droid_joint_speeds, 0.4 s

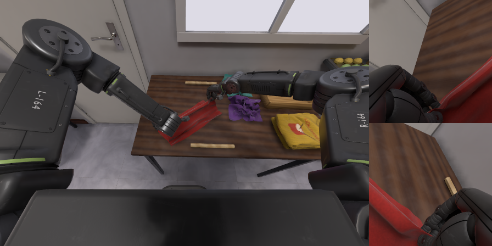R joints 91 36 -121 82 87 -24 13, 609 -148 836, 0 0 -100, 79 61 0, 0, tips 14 34 103, 17 46 105, 4 44 104, -10 41 103, -23 43 92. L joints 104 13 -137 121 56 -78 154, 427 98 836, 1 0 -100, -82 -58 -1, 0, tips 13 -35 103, 18 -46 105, 3 -46 105, -11 -41 103, -23 -42 92. Torso joints 705. Base. Head 0 58. Camera 124 0 1361, 53 0 -85, 0 -100 0

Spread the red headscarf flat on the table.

[0.23, 0.29, -0.04, 0.39, -0.07, -0.16, 0.09, 1.00, 0.000, 0.000, 0.000, 0.000, 0.000, 0.000, 0.000, 0.000, 0.000, 0.000, 0.000, 0.000, 0.000, 0.000, 0.000, 0.17, -0.06, 0.17, 0.24, 0.17, -0.04, 0.00, 1.00, 0.000, 0.000, 0.000, 0.000, 0.000, 0.000, 0.000, 0.000, 0.000, 0.000, 0.000, 0.000, 0.000, 0.000, 0.000, 0.001, 0.000, 0.000, 0.000, 0.00, 0.00]
